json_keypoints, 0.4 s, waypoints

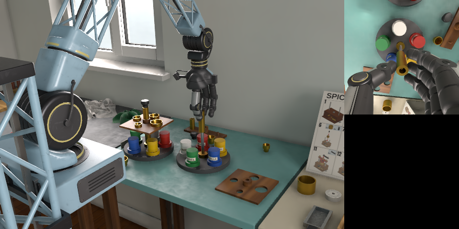R 696 -1 205, 5 1 -100, 98 18 5, 18, tips 0 -21 177, 30 17 178, 0 20 179, -30 17 178. Camera -401 -733 713, 73 58 -36, 61 -79 -5
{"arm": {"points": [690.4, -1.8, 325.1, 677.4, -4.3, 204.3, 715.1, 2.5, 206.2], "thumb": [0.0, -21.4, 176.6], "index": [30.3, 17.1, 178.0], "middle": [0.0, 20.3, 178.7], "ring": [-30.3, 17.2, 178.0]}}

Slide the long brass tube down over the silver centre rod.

{"arm": {"points": [690.5, -1.7, 251.8, 685.5, -2.8, 131.4, 708.0, 1.3, 132.6], "thumb": [0.0, -14.3, 174.4], "index": [30.3, 16.0, 177.0], "middle": [0.0, 14.1, 177.0], "ring": [-30.3, 16.2, 176.9]}}
